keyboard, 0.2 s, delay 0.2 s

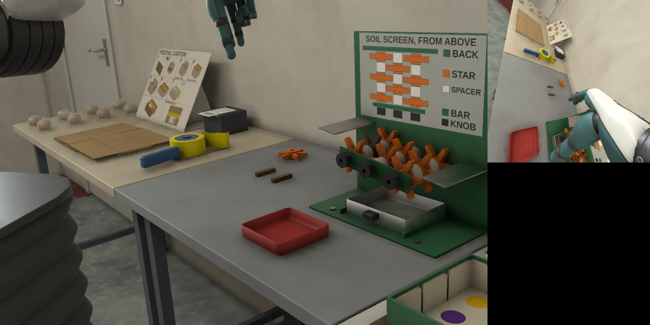R -27 99 1023, 17 98 7, 6 -8 100, 96, tips 15 -12 123, 24 105 124, 6 106 125, -10 40 66, -22 39 59. Base. Camera 480, -2 30 95, 100 8 0

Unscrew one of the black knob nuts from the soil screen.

> d18 f1 w2 i1 q6 l6
